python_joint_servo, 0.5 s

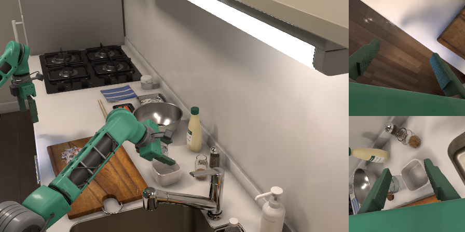R joints -16 3 66 40 145 77 38, 693 -89 136, 72 -1 -70, -47 -74 -48, 65. L joints 28 -1 87 24 124 143 95, 464 487 123, 0 0 -100, 0 -100 0, 104. Torso joints 429. Base. Camera 17 -895 846, 57 66 -48, 76 -65 0
right.servo_j([-0.279, 0.053, 1.157, 0.692, 2.534, 1.340, 0.657])
right.gripper.move(0.065)
left.servo_j([0.495, -0.011, 1.525, 0.414, 2.160, 2.498, 1.663])
left.gripper.move(0.104)
torso.move(0.429)
base.move(0.000, 0.000, 0.000)

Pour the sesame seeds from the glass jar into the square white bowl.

right.servo_j([-0.231, 0.014, 1.040, 0.689, 2.615, 0.881, 0.196])
